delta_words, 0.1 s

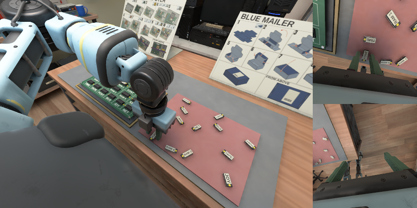R 440 126 -43, 0 100 0, 77 0 -63, 110. L -8 375 228, 0 100 0, 82 0 -57, 28. Base. Head 39 46. Camera 410, 0 73 69, 100 0 0

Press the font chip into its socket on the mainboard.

R right 0 L right 1 down 2 tipaway 0 close 19 B500500500 E500500
